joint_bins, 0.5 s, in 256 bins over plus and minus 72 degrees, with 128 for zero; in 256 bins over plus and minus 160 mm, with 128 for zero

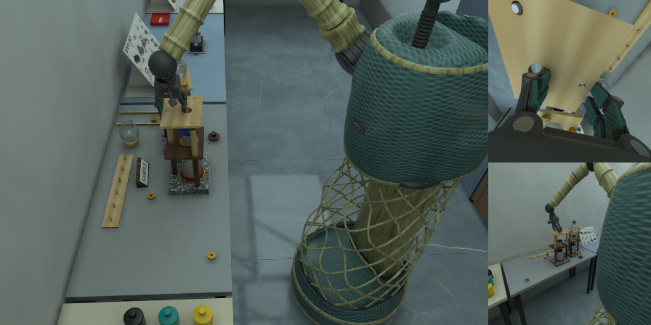R joints 144 21 7 104 -50 -60 -39, 702 -402 1099, -14 -33 -93, 92 -38 0, 69. Torso joints 715. Base. Camera 993 786 1972, -32 -65 -69, -91 42 2

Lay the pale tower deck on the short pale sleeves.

127 128 128 128 127 130 128 124 128 128 128 128
